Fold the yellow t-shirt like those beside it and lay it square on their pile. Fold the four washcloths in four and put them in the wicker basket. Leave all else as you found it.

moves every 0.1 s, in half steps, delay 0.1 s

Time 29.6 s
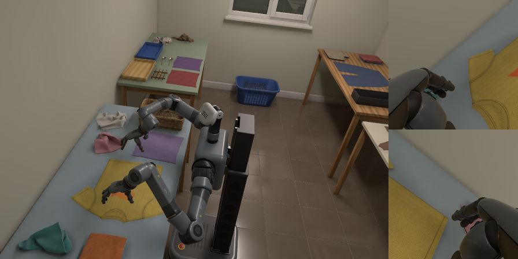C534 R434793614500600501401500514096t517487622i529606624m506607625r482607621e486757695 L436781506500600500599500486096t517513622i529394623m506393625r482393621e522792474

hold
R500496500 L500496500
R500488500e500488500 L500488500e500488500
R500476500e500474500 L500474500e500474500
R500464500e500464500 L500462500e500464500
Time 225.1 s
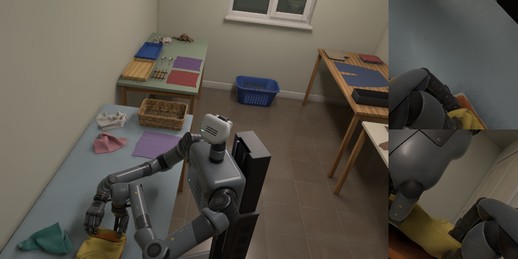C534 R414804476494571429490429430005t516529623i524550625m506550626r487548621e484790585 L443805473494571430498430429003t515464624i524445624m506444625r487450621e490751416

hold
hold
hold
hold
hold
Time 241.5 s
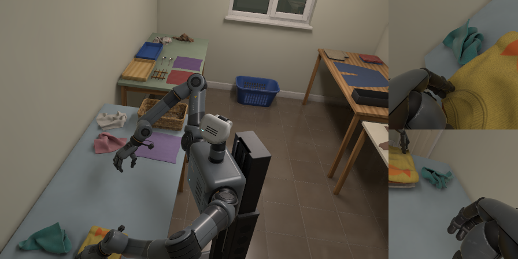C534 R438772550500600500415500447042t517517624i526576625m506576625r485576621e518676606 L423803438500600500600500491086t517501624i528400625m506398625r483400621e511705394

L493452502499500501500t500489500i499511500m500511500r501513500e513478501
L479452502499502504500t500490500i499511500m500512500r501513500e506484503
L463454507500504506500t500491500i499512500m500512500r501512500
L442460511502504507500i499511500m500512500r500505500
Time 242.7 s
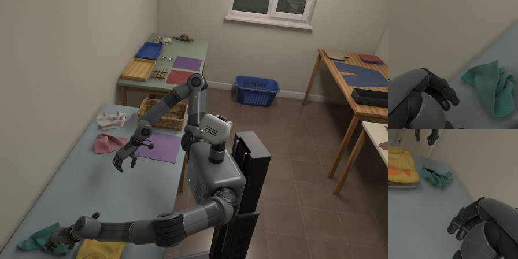C534 R438772550500600500415500447042t517517624i526576625m506576625r485576621e518676606 L390785444486599503597514480040t517481623i526425625m506424625r485423621e495703410

L460498504500504506500
L476500502
hold
hold
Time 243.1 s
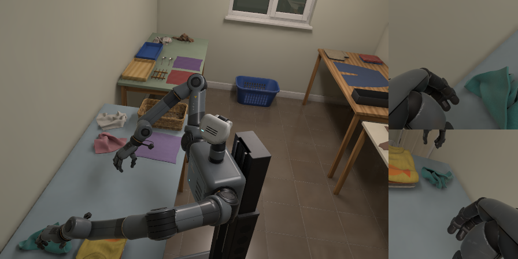C534 R438772550500600500415500447042t517517624i526576625m506576625r485576621e518676606 L382785445483599504596517478041t517482623i526424625m506424625r485424621e491704414

hold
hold
hold
L501500499
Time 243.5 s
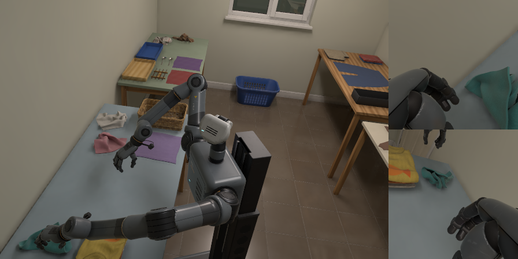C534 R438772550500600500415500447042t517517624i526576625m506576625r485576621e518676606 L383785444483599504596517478041t517482623i526424625m506424625r485424621e491704413

R501500501 L503500497 B501500498
R502500504 L504500496 B501500496
R503500506 L505498494 B502500494
R502500507500502500500 L508498494500498500500 B502500492
R503500508 L511498491 B503500489
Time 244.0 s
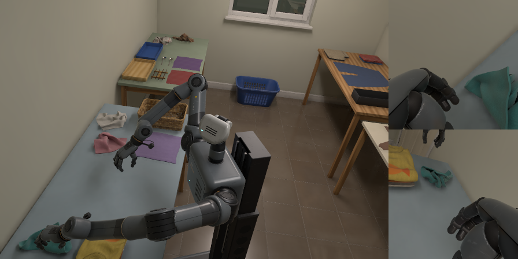C534 R438772552500600500414500448042t517517624i526576625m506576625r485576621e520676606 L382785445483598504596517477041t517482623i526424625m506424625r485424621e491704412

R503500508500502500500e509506508 L514502488500498500500 B504500487
R504500507500502500500e507508510 L516500483500496500500 B504500486
R502500504 L519502474500494500500 B504500485
R502500504500502500500 L523500470500494500500 B505500484
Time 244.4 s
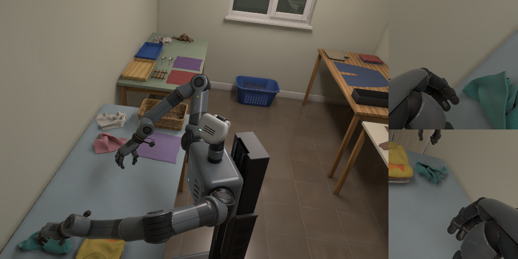C534 R439772558500600500412500453042t517517624i526576625m506576625r485576621e524677609 L381785448483599504596517476041t517482623i526424625m506424625r485424621e489705409

R503498506 L525498468 B506500482
R503500506 L526500464500494500500 B506500481
R503500506500502500500 L527500462500492500500 B507500479
R503500506e506506505 L530500460501492499500 B507500478
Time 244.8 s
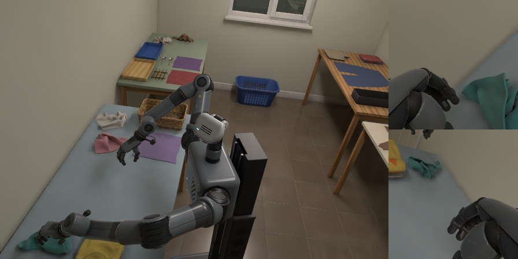C534 R440772564500600500409500459042t517517624i526576625m506576625r485576621e528677609 L381785449483598504595518475041t517482623i526424625m506424625r485424621e486706405

L531500458501494499500 B507500477
R503500503 L533502454500492500500 B507500477
L534500452500490500500e539496468 B508500477
R501500501 L535500448500490500500 B508500476
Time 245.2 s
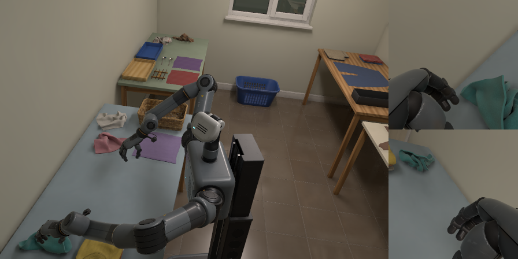C534 R441772572500600500406500466042t517517624i526576625m506576625r485576621e533679611 L380785450483598504595518475041t517482623i526424625m506424625r485424621e483706401

L534498450500492500500 B508500476
R500500503500502500500 L535500448500492500500 B507500475
L535500448499490499500 B507500475
L537500447499490499500 B508500476
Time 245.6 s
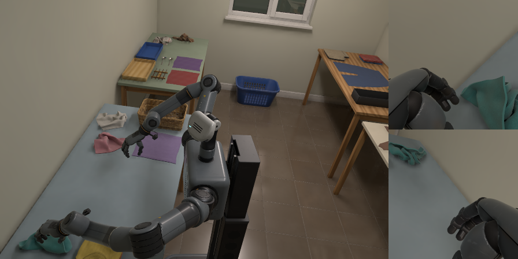C534 R443772579500600500404500473042t517517624i526576625m506576625r485576621e537678611 L380785451483598504595518474041t517482623i526424625m506424625r485424621e481706398

L535500448500492500500 B508500477
R499500499 L534502447501492499500 B507500477
L533500448501490499500 B507500477
R501498499500498500500 L533498451500490500500 B507500478
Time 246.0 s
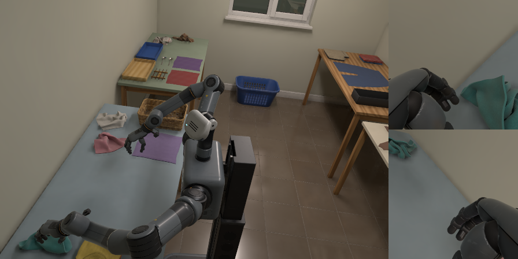C534 R444772586500600500402500480042t517517624i526576625m506576625r485576621e541678611 L380785450483598505595518474041t517482623i526424625m506424625r485424621e480707396

R499500499 L531500452499492499500 B507500480
R497500497 L531502452499492499500 B506500481
R496500496 L528500455500492500500 B505500482
R497500494 L527500457500492500500 B505500484
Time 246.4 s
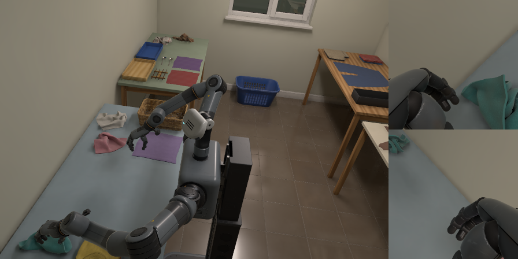C534 R446772591500600500401500485042t517517624i526576625m506576625r485576621e544678611 L380785450483598504595517474041t517482623i526424625m506424625r485424621e481707394

R498500496500498500500 L524498460500492500500 B505500486
R496500496e493494499 L523500464500494500500 B504500487
R494500497e491492495 L519502468500494500500 B504500488
R496500496500498500500e493494496 L518500473 B503500490
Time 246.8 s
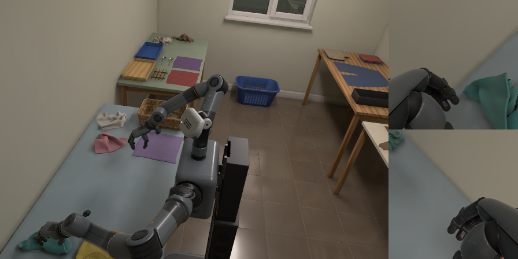C534 R447772594500600500401500489042t517517624i526576625m506576625r485576621e544677611 L381785448483598504595518475041t517482623i526424625m506424625r485424621e482708393

R496500493e494496500 L515500476499496499500 B502500493
R496498493e492496500 L512500478500496500500 B502500495
R496500496500498500500e492496500 L509500481500496500500 B501500497
R494500495 L507502487
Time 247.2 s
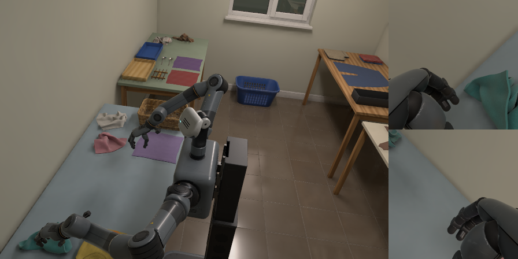C534 R447772595500600500401500490042t517517624i526576625m506576625r485576621e543677611 L382785446482598504595518476041t517482623i526424625m506424625r485424621e483708393

R494500495500498500500 L504500490
L504498493500498500500
R497500497 L501500496
hold
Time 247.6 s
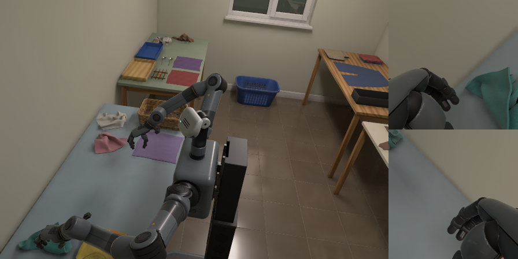C534 R446772594501600500401501488042t517517624i526576625m506576625r485576621e542676611 L383785445483598504596518478041t517482623i526424625m506424625r485424621e485708392

L500500500
hold
hold
L497500506500506500500t500502500i500498500m500498500r500498500
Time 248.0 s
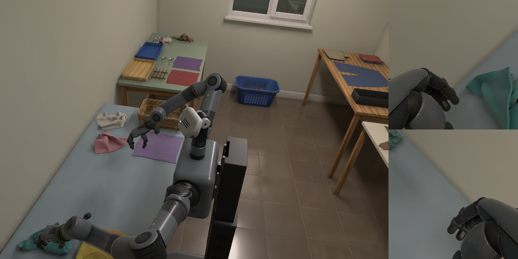C534 R446772594500600500401500488042t517517624i526576625m506576625r485576621e542676611 L383785444483598504596518478041t517482623i526424625m506424625r485424621e485708392

L495500511499512499500t500503500i500497500m500497500
L492500514497514497500r500498500
L493500516497516497500i500499500
L493500519497520497500
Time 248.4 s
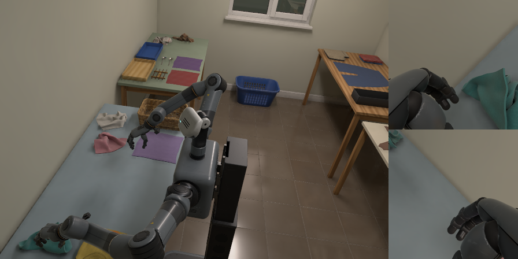C534 R446772594500600500401500488042t517517624i526576625m506576625r485576621e542676611 L381785447485599504593516468046t517485623i526422625m506422625r485422621e482708393

L492498520496522499500
L491500521496524499500
L489500523497524497500
L489500523496526496500
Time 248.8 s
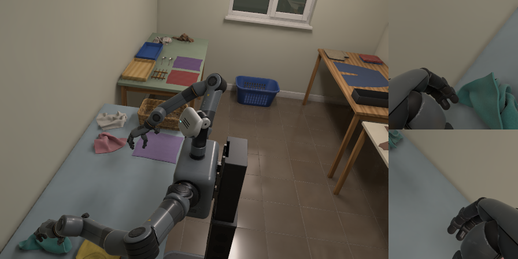C534 R446772594500600500401500488042t517517624i526576625m506576625r485576621e542676611 L380785452487599503587513452047t517485623i526422625m506421625r485422621e477706395

L489500523494528497500
L489500526494530497500e468490519
L489500526494530495500
L491500527494532495500
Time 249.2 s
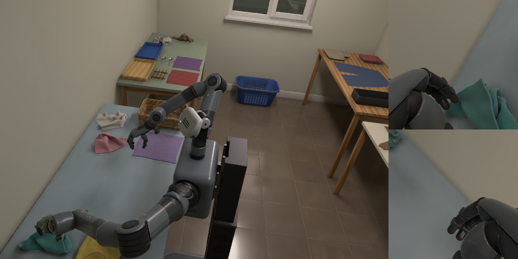C534 R446772594500600500401500488042t517517624i526576625m506576625r485576621e542676611 L377785457490600502575508434047t517485623i526422625m506421625r485422621e470704400

L491500527494532497500
L492502529496534496500
L492502529494534495500
L491500530494536495500
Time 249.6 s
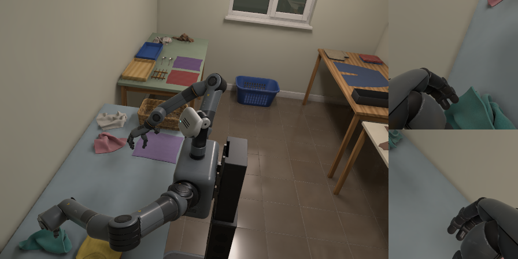C534 R446772594500600500401500488042t517517624i526576625m506576625r485576621e542676611 L375786463493600500556503417047t517485623i526422625m506421625r485422621e463705404

L491500527494536495500
L491500527496534496500
L491502527494534497500
L494502527494534497500e463508534
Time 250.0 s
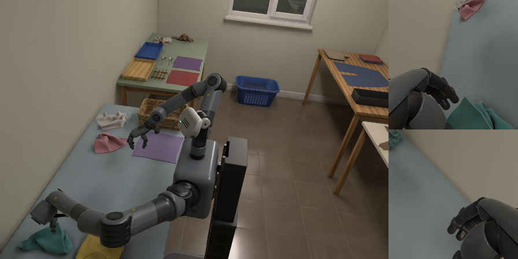C534 R446772594500600500401500488042t517517624i526576625m506576625r485576621e542676611 L373786469496600497533498406047t517485623i526422625m506421625r485422621e455708409

L495502526493534496500
L494502527493534496500
L495506528491534495500
L497508530490532496500
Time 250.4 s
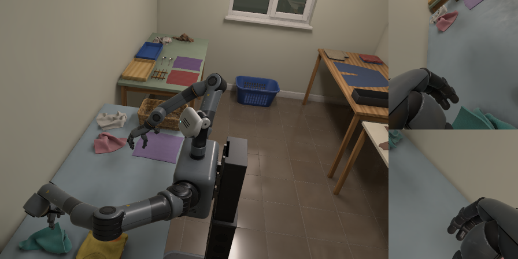C534 R446772594500600500401500488042t517517624i526576625m506576625r485576621e542676611 L372787474498600492507492401047t517485623i526422625m506421625r485422621e447711417

L495512528489532497500
L495514526489530497500
L498514523490528496500
L498516517491528497500
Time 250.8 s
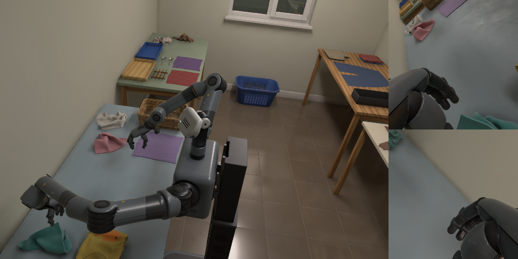C534 R446772594500600500401500488042t517517624i526576625m506576625r485576621e542676611 L371789480498599484484484403047t517485623i526422625m506421625r485422621e440714427

L497518511491526497500e478512540
L497522506494520497500e487510531
L497524503496512499500
L499530499
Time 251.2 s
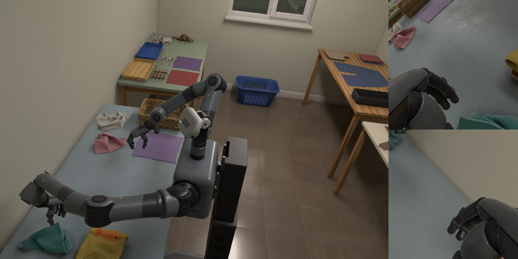C534 R446772594500600500401500488042t517517624i526576625m506576625r485576621e542676611 L371794481497598480470480407047t517485623i526422625m506421625r485422621e437717433

L498532496
L498530493
L498528493
L498522493
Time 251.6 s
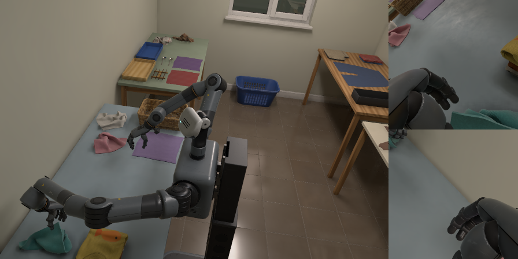C534 R446772594501600500401500488042t517517624i526576625m506576625r485576621e542676611 L370800480497598479469480407047t517485623i526422625m506421625r485422621e436721434

L498518493
L498510496
hold
hold
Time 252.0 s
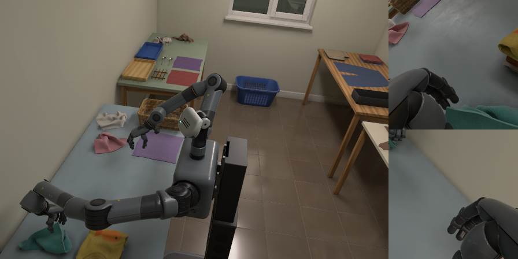C534 R446772594500600500401500488042t517517624i526576625m506576625r485576621e542676611 L370803479497598479469479407047t517485623i526422625m506421625r485422621e436723434

Lt500497500i500503500m500503500r500502500
Lt500495500i500505500m500505500r500505500
Li500505500m500505500
Lt500496500i499505500m500505500r500505500
Lt500497500i499506500m500505500r500505500
Lt500497500i499506500m500505500r500505500
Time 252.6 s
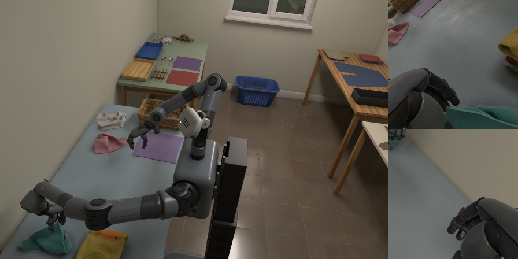C534 R446772594501600500401500488042t517517624i526576625m506576625r485576621e542676611 L370803479497598479469479407035t517480623i526428625m506428625r485428621e436722434

Lt500497500i499506500m500505500r500505500
Lt500496500i499506500m500505500r500505500
Li499506500m500505500r500505500
Lt500496500i499506500m500505500r500505500
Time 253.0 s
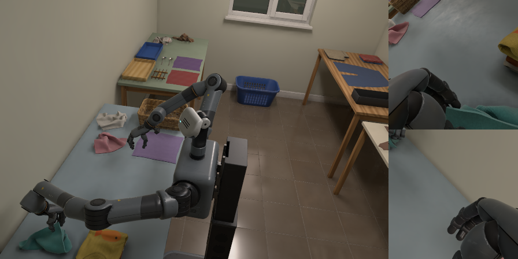C534 R446772594501600500401500488042t517517624i526576625m506576625r485576621e542676611 L370803479497598479469479407024t517476623i525436625m506434625r486434621e436722434

Lt500496500i499506500m500505500r500505500
Lt500496500i499506500m500505500r500505500
Lt500496500i499507500m500505500r500505500
Lt500496500i499507499m500506499r500505500
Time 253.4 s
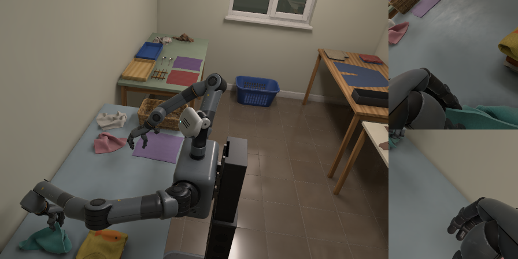C534 R446772594501600500401500488042t517517624i526576625m506576625r485576621e542676611 L370803479497598479469479407013t517471623i524443625m506441625r486440621e436722434

Lt500495500i499507499m500506500r500505500
Lt500495500i500506499m500505500r500505500
Lt500495500m500505500r500505500
Lt500494500m500505500r500505500
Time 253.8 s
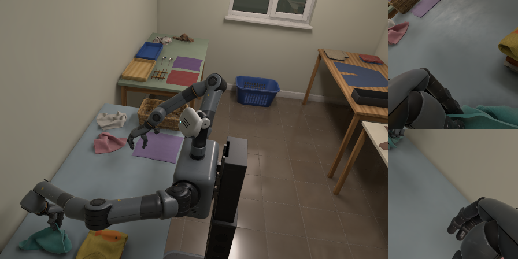C534 R446772594501600500401500488042t517517624i526576625m506576625r485576621e542676611 L370803479497598479469479407002t517468624i524450625m506447625r487446621e436722434

Lt500493500m500505500r500505500
Lt500492498i500505498m500502499
Lt502480493i499512495m500506497
Lt504469487i498518492m500510495
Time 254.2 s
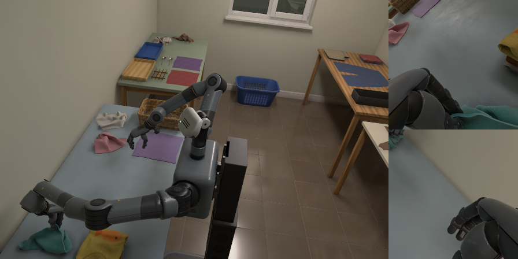C534 R446772594501600500401500488042t517517624i526576625m506576625r485576621e542676611 L370803479497598479469479407000t517465624i524450625m506450625r487452621e436722434

Lt504467485i498520490m500511494
Li498520491
hold
hold
Lt504467485
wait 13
L500486497506500500500
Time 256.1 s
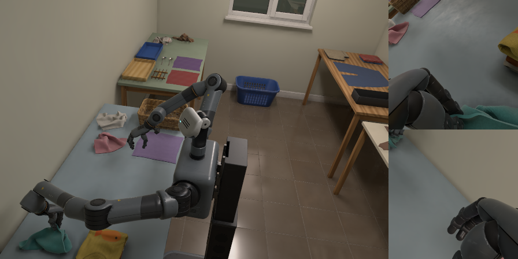C534 R446772594501600500401500488042t517517624i526576625m506576625r485576621e542676611 L370803479497598479469479407000t517465624i524450625m506450625r487452621e436722434

L498470496510498498500
L500460494513494498500e507482484
L500456494514494500500
L500450494517494500500
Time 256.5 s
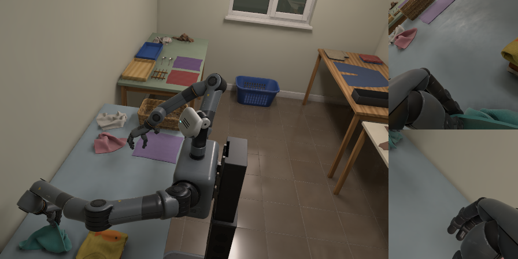C534 R446772594501600500401500488042t517517624i526576625m506576625r485576621e542676611 L370795478498599488472488405000t517465624i524450625m506450625r487452621e438719430

L498446496517492497500
L500442497517490497500
L501438499513488498500
L501430501507482498500e516466480
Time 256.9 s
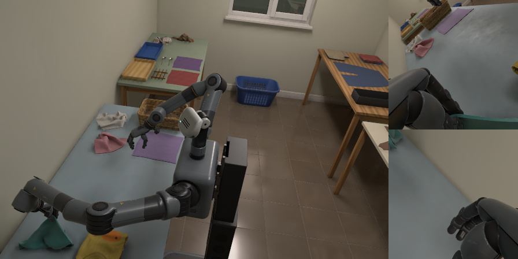C534 R445772594501600500401501488042t517517624i526576625m506576625r485576621e542676611 L370783478500600499479499402000t516465624i524450625m506450625r487452621e441716425

L502426504501478499500e519458482
L503422508500476500500e524458481
L505420510500474500500e524460481
L505418513500474500500e524462484
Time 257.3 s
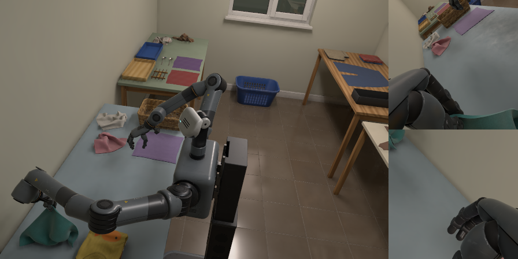C534 R446772594501600500401501488042t517517624i526576625m506576625r485576621e542676611 L370766480500600500497500400000t516465624i524450625m506450625r487452621e446707421

L506420514499474499500e521462490
L506422517499472499500e521462492
L506424520500472500500e524462492
L511428524501472501500e525464491
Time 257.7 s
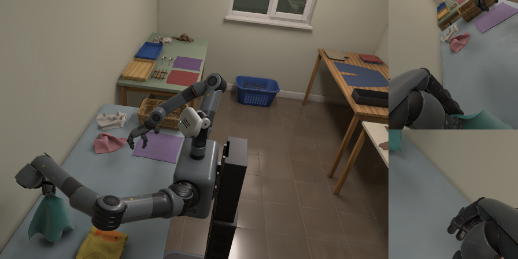C534 R446772594501600500401501488042t517517624i526576625m506576625r485576621e542676611 L372750483500600500517500401000t516465624i524450625m506450626r487452621e451699419

L512432525504470501500e527468489
L514434532506468503500e527468492
L515436539506466503500
L518440545504468501500
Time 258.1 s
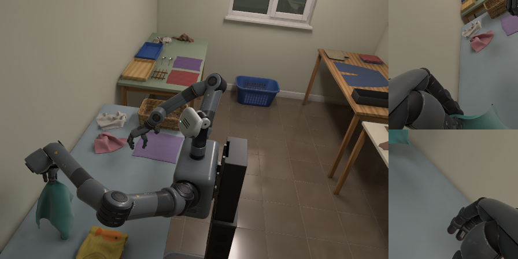C534 R446772594501600500401501488042t517517624i526576625m506576625r485576621e542676611 L374735490498600504540504408000t515465624i524450625m506449626r487452621e456692417

L520446546503468503500
L521452545503468503500
L521458542506468503500
L521466536506470503500
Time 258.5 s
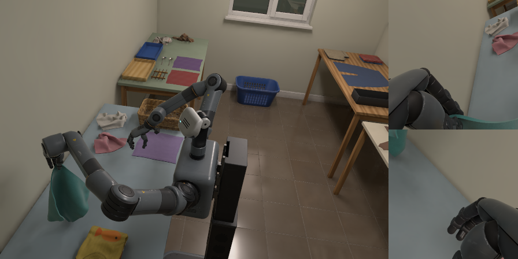C534 R446772594501600500401501488042t517517624i526576625m506576625r485576621e542676611 L378725500495600506560508421000t515464624i524451625m506449626r487452621e460686418

L522474532504470504500e521470506
L525478529504472504500
L529480527504472504500
L530484520502474504500
